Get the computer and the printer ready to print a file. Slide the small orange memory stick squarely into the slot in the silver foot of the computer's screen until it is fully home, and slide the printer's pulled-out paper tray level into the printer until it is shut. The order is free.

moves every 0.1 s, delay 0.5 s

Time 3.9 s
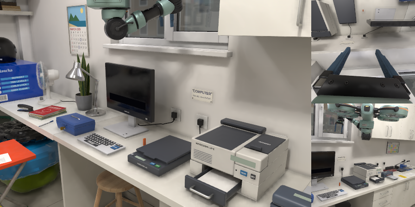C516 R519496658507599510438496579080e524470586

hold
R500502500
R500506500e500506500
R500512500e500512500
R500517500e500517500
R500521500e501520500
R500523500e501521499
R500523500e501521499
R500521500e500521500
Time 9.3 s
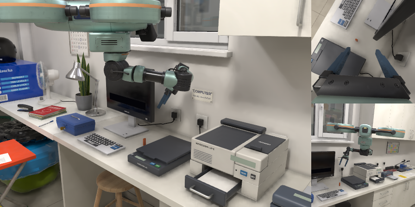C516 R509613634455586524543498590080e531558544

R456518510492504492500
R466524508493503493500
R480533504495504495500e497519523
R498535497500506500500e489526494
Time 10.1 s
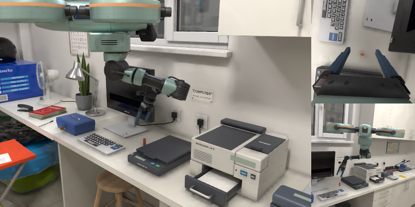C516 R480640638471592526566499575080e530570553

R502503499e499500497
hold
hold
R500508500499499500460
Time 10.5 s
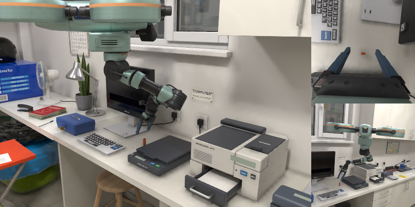C516 R485651635468589533572500569080e525577543

R500518501499498500500
R500525501500498500500
R500528500
R500523500
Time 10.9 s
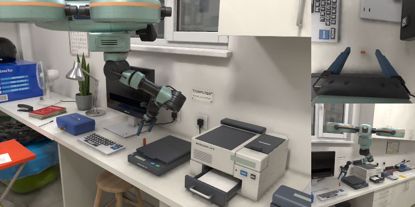C516 R485651635468588534573500569080e525577542

R500516500
R501509500
hold
hold
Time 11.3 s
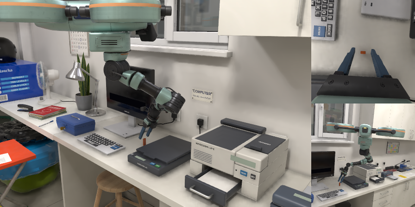C516 R485661635467588533571500571040e523581544

R500499500500500500460
hold
R500500500
hold
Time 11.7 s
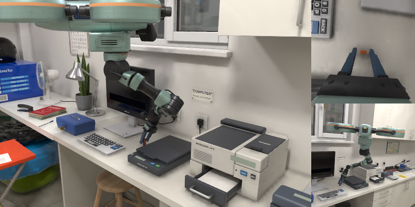C516 R486666635467588533571500571040e522583545

hold
hold
R498492502500502500500
R496485504500505500500
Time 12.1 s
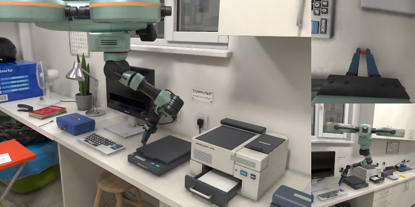C516 R486666635467588533571500571017e522583545

R493487508500510500500
R489491512500514500500e490515499
R487493514500516500500e486521500
R486494514500518500500
R486494515500519500500
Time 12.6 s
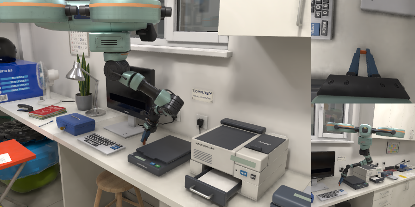C516 R485663636468588534573500568017e522582544

R487495515500518500500
R487496514500518500500
R486497514500518499500
R486497514500519499500
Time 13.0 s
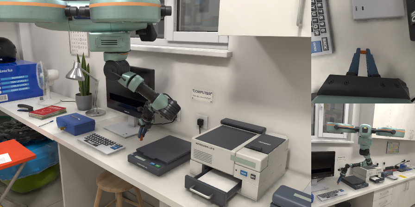C516 R479659641477588541587500549017e517590545

R487497514500518500500
R488498512501516500500
R490501509500515500500e500502521
R489501509499515500500e531479541
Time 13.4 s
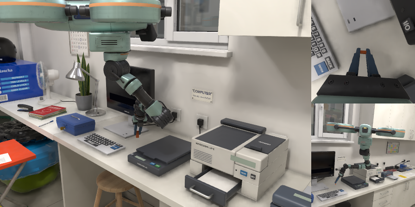C516 R473657648489589545597500523017e508601549

R489499512500516500500e537467557
R487498515501517500500e521473559
R486499514501518500500e502485551
R486500513500519501500e489495542
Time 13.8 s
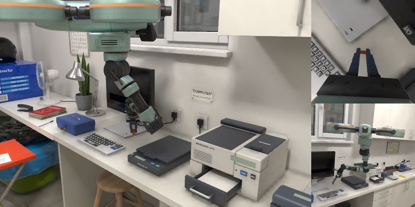C516 R468657653501588547600500498017e502607556

R486500513500519501500e482501535
R486501512500518500500e478504531
R486501512500518500500e475506527
R486501511500518500500e474504525
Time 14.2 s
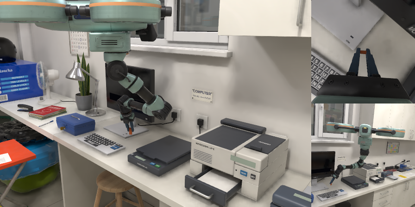C516 R462656658513588545596499473017e511596580

R488501510500516500500e478499524
R490500509501513500500e484496522
R493500506501509500500e489495517
R495500504500506500500e493496511
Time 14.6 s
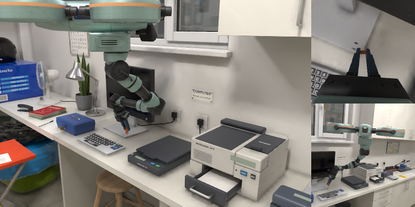C516 R456657664525588539585500447017e501598594

hold
hold
hold
R504502504500501500500e502494504
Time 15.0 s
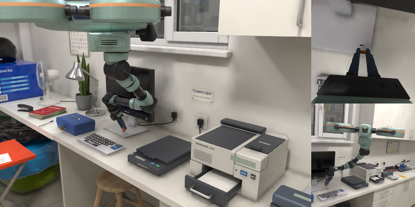C516 R452657668533588534572500431017e493596604

R508505508e505488509
R509506510500501500500e506486511
R509506510e505486510
R507505508e504489507
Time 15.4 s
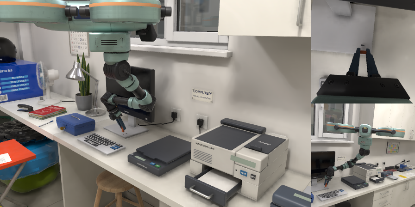C516 R451657668533588533570500429017e492596605

R504504505e503492505
R502504502e501494505
R501505501e501494504
R500505500e500495504
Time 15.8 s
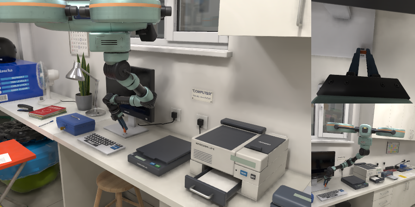C516 R455659672534588532569500428017e494590609

R500505500e500495504
R500506500e499495505
R500509500e499497504
R500511500e499500501
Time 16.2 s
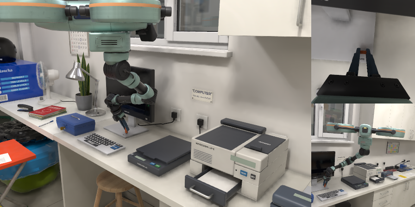C516 R456661674534588532569500428017e495587611

R500512500
R500512500
R500501501500500500500
hold
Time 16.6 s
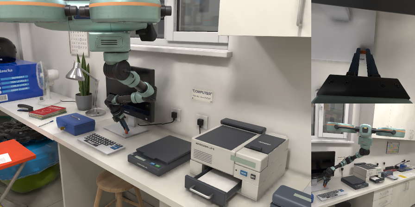C516 R456662674534588533569500428017e495585614

hold
hold
hold
hold
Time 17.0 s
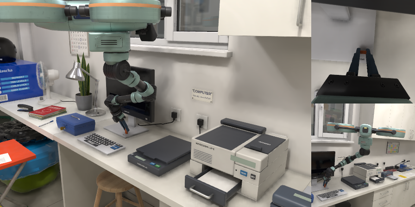C516 R456662674535588533569500428017e495584614

R500500501
R500499501
hold
hold
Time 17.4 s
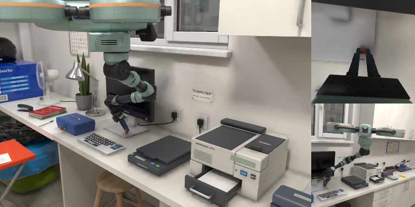C516 R456662674535588533569500428017e495584614

R500500501
R500502501500500500523
hold
hold
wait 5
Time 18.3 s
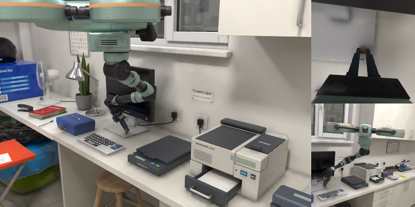C516 R456662674535588533569499428017e495584614

hold
hold
R496490496
R493479493
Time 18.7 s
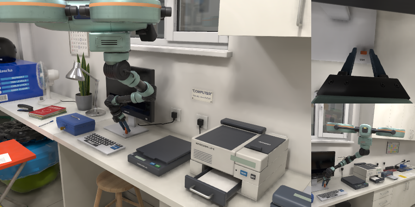C516 R456663674535588533569500428040e495585614

R491467490e507479509
R494461486500500500460e511474509
R512467479499500501500
R532476474497501502500
R543482472497500502500
R545486470497500502500
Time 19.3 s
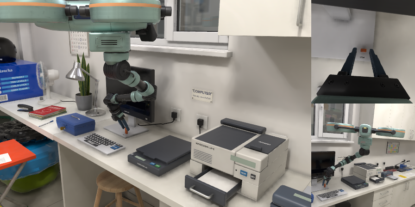C516 R454656672535588533569500428040e496580616

R544487469497500502500
R543487468497501502500
R543487468498501502500
R542487467498500502500
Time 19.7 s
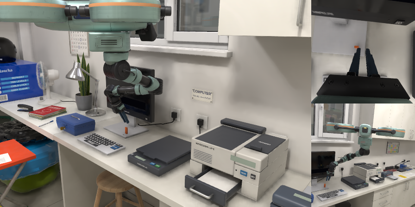C516 R462643662533589531569500428001e511573608

R541487465498500502500e521473445
R539487464498501502500
R538487463498501501500
R537488461498500501500
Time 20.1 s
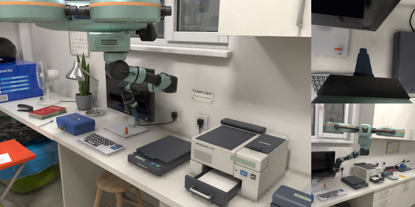C516 R479638650530591529569500428000e523568593

R535488459498500501500
R533488458498501501500
R531489457498501501500
R529490455499501501500e473469440
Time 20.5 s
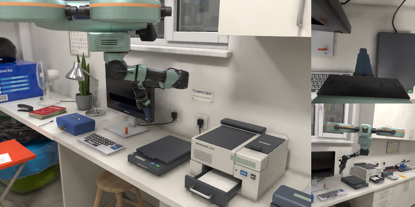C516 R499631633527593526569500427000e534554561

R528492453499501501500e467467444
R525493451499501501500
R522494450
R518495448500502500500
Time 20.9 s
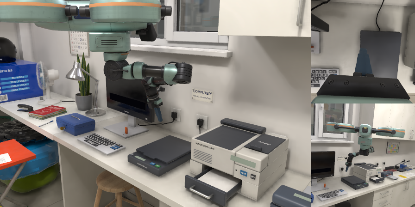C516 R514626615526594523568500427000e529542532

R513496446e446483461
R509498446501502499500e441493464
R507501446501503498500e439503468
R505503445e442502476
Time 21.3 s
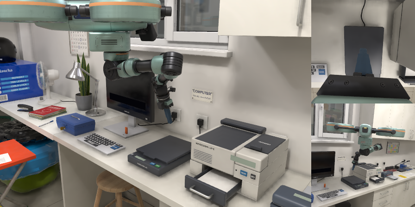C516 R526622594524594522567500426000e512529509

R503505445501502499500e442505482
R501508446501503498500e447503488
R499510447501503498500
R498512446501504498500e460504497
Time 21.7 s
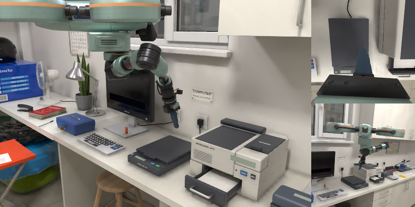C516 R531621571526594523565500424000e487525493

R497515447501504497500e459515497
R497517448501504497500e465517498
R498519449501504498500
R499521449501505498500
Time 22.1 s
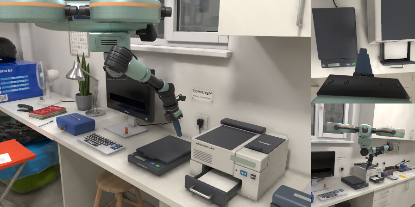C516 R532623547529593523562500421000e464525488

R501524450501505497500
R504526452501506497500
R507528453501506498500
R509529455501506498500
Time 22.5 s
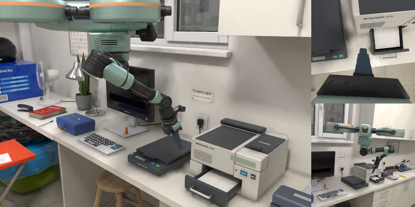C516 R531630523534591523556500417000e449532487

R512528460500506498500
R513526466500506498500
R511520475500504499500
R508513484499503499500
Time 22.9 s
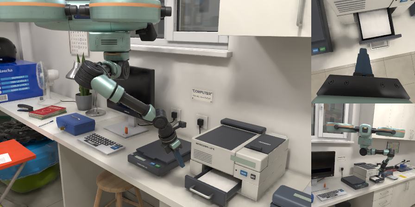C516 R532641502539589523549500413000e444545487

R505506492
hold
hold
hold
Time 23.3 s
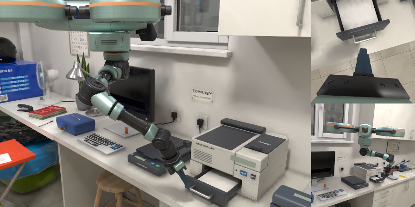C516 R537653485544588521542501409000e448558487

R505507503
R510515507
R513519510
R515518511
